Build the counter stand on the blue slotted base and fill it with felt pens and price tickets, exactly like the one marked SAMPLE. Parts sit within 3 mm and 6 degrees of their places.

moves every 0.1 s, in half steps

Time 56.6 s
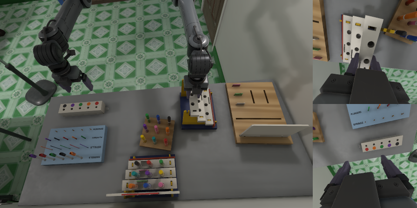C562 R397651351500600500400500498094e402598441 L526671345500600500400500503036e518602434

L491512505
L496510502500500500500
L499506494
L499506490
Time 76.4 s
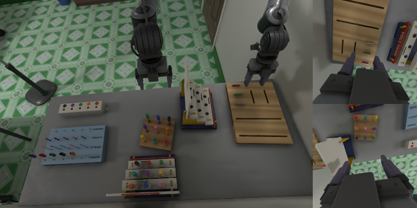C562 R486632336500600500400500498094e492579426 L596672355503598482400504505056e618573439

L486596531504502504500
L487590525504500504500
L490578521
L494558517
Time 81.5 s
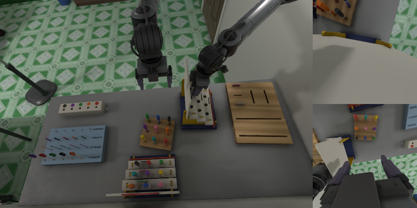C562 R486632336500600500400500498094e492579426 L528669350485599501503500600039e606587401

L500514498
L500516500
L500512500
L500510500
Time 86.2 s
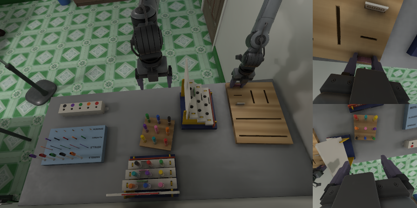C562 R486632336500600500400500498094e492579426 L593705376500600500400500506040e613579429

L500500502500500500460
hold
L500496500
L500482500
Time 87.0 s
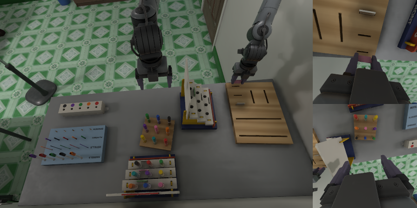C562 R486632336500600500400500498094e492579426 L590693376500600500401500514039e616576435

L450428480500542500500
L442428475500552500500
L439432473500558500500
L435444470500560500500
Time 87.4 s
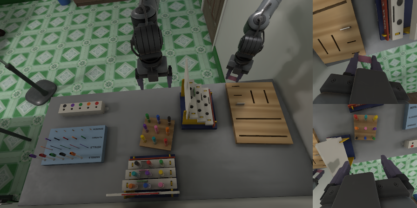C562 R486632336500600500400500498094e492579426 L577677370500600500415500552039e625576432

L433454470500560500500
L435460468500560500500
L438462465500560500500
L432470462500560500500
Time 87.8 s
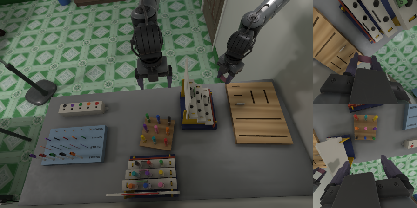C562 R486632336500600500400500498094e492579426 L563668363500600499447501585039e630581416

L426482459502560500500
L420504458502560500500
L420524460500556500500
L430538464500546500500
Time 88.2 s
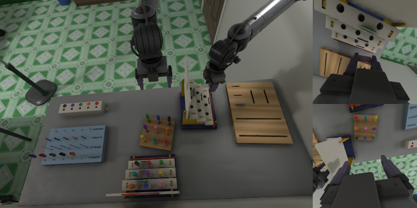C562 R486632336500600500400500498094e492579426 L545671354501600500489501599039e619586401

L445544469502534502500
L464540482502520502500
L481530492500510500500
L495516495
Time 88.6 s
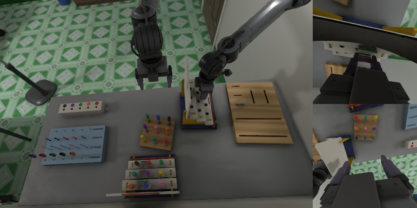C562 R486632336500600500400500498094e492579426 L538678350501600500503500600039e609587394

hold
hold
hold
hold
L500500500500502500500
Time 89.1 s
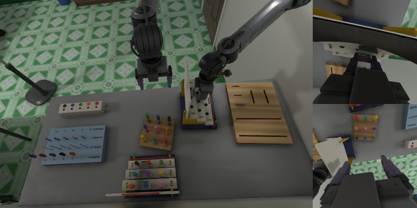C562 R486632336500600500400500498094e492579426 L539679350500600500503500600039e609587393

hold
hold
L500506500
L500512500
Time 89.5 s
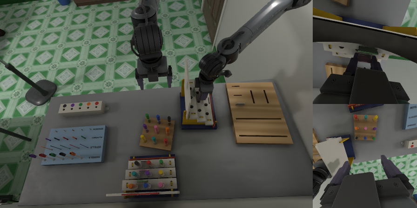C562 R486632336500600500400500498094e492579426 L539680350501600500504500600039e609587393

L500514500
L500514500
L500514500
L500510500
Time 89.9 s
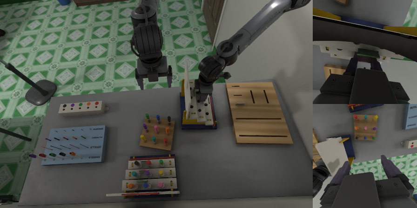C562 R486632336500600500400500498094e492579426 L539683350501600500504500600039e608587392

L498504500
hold
hold
L500500500
R502500496500504500460
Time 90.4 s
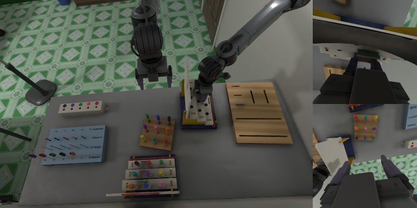C562 R486632336500600500400500498094e492579426 L539683350501600500504500600039e607587392

R512496479500520502460
R525494461500538504460 L500500500500502500517
R528498453499552506500
R525504455499562508460 L500496498500500500500
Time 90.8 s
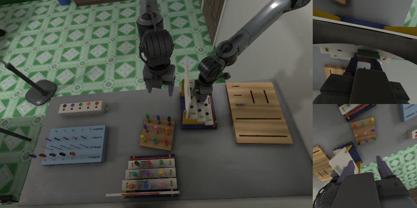C562 R491632328496600500405496530060e483583419 L539683350501600500505500600039e607587392

R521510460499566508465 L502478500500498500500
R518516464497566508500 L506456501500494500500
R516524470495566507500 L526446501500482500500
R509528473495566507500 L548448500500468500500
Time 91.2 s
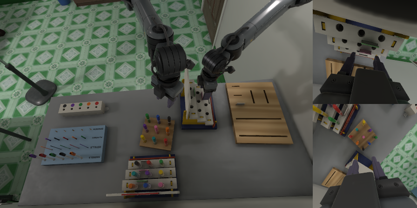C562 R494636320489599502432491573035e473585406 L542673350500600500495500600056e612587396

R509530479493566505500 L569462498498454500500
R506532481491566505500 L581480497498444500500
R504534482492566503500 L581502499498440500500
R506534485492566501500 L574520501498438500500
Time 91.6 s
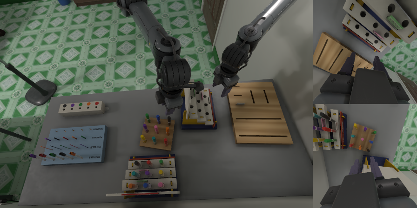C562 R496644316487599502477495597032e470585399 L559670349500600498454501589056e621585406

R506536487492566499500 L568532500500438502500
R505538491492566499500 L565536497500438502500
R503540490490564497500 L559540495500438500500e467494538
R501542490491564495500 L559544491500438500500e458496529
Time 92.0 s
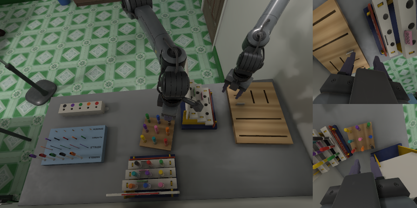C562 R497652313490599502528501596032e474586396 L573679348500600499418500557056e617583417

R499546492493566491500 L559552493500438500500e452498517
R497550490493564491500 L561558491502440498500
R491558489495556491500 L559560493502446500500
R487562488497546492500 L553556494500456500500
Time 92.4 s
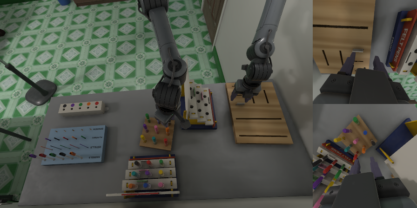C562 R495665311498600501568500573032e489587396 L587692347500600500401500516056e607583418

R491554495499528494500e550498490 L541544497500472498500
R490538497498508496500e523500493 L527528497500486500500
R492518497 L512512499500494500500
R498506500
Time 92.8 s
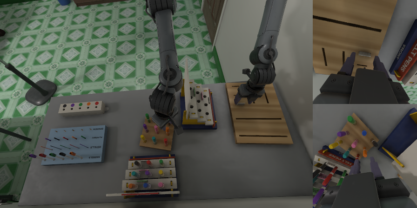C562 R494672310501600501574499568032e496587394 L592697347500600500400500505056e604584415

hold
hold
hold
L500518498
L500536498
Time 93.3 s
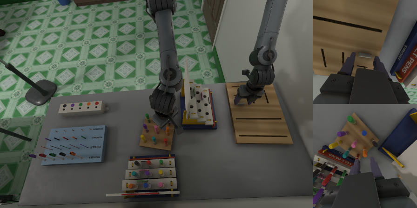C562 R494672310501600500573499568032e496587394 L592700346500600500400500505056e604585414

L498536498
L500528500500502500460
L500516500500502500460
L500504498500500500460
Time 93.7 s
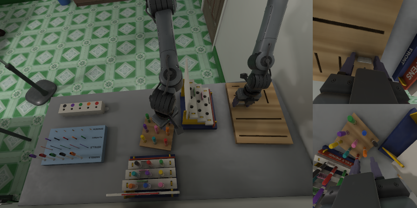C562 R494672310501600500573499568032e496587394 L592705346500600500400500506053e603586409

L500500500
L500500502500500500460
L500500502500500500490
L502496500500500500490
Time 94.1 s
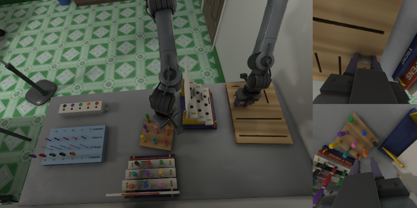C562 R494672310501600500573499568032e496587394 L592705346500600500400500506039e603586409

L502480500500500500490
L500462502500502500500
L492446503500510500500
L483436504498524500500
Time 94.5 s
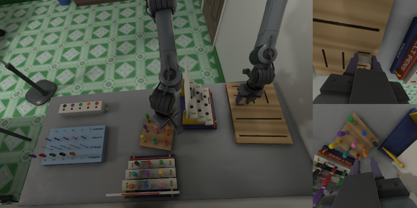C562 R494672310501600500573499568032e496587394 L591695347500600500401500512039e605585415

L469428506498542500500
L457428507498556500500
L445438506498562500500
L441452507498564500500
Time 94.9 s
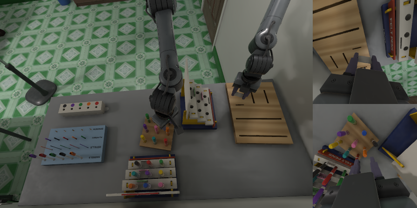C562 R494672310501600501573499568032e496587394 L580681348500600498414501552039e615583421

L439462507498564500500
L439470507500564498500
L435478505502564498500
L433488504502562500500
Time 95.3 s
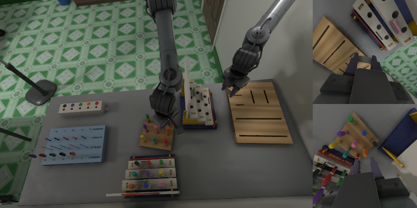C562 R494672310501600500573499568032e496587394 L566674349500600498449502586039e623584413

L431506504502562500500
L431526502502562498500
L438546497504556500500
L450556496504546500500
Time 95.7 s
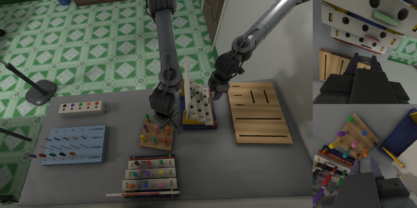C562 R493672310501600500573499568032e496587394 L552682350501600500492500600039e618587400

L470550499502532500500
L486536498500518500500
L496518500
L498504502
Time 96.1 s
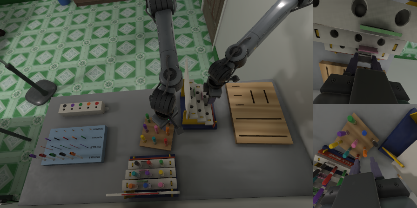C562 R494672310501600500573499568032e496587394 L549688349501600500504500600039e613587394

hold
hold
hold
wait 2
L500508500
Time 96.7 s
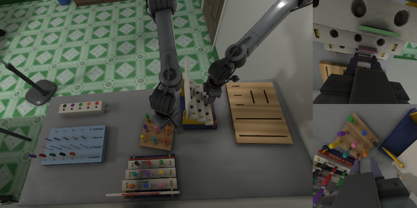C562 R494672310501600500573499568032e496587394 L549689350501600500504500600039e613587394

L500514500500502502500
L500516500
L500514500
L500514500
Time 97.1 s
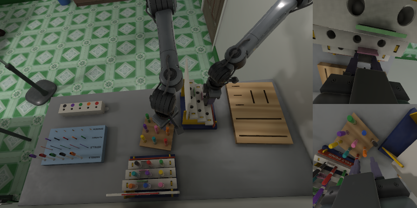C562 R494672310501600500573499568032e496587394 L549691349500600500505500600039e612587393

L500518500
L500518500
hold
hold
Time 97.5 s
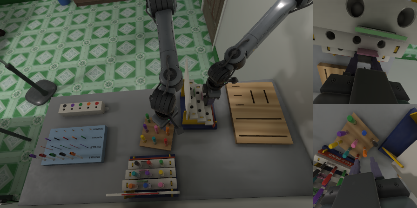C562 R494672310501600500573499568032e496587394 L549691349500600500505500600039e611587393

hold
hold
hold
hold
L502504500
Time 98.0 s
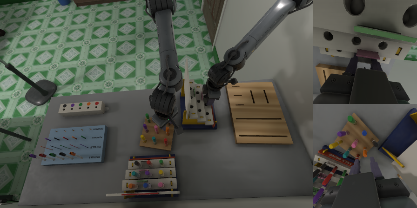C562 R493672310501600500573499568032e496587394 L549693350500600500505500600039e611587393

L500510500
hold
hold
hold
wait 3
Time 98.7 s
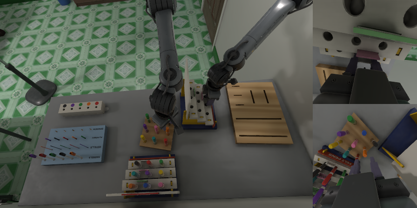C562 R494672310501600500573499568032e496587394 L549693350500600500505500600039e610587392

L502508500500500502517
hold
hold
hold
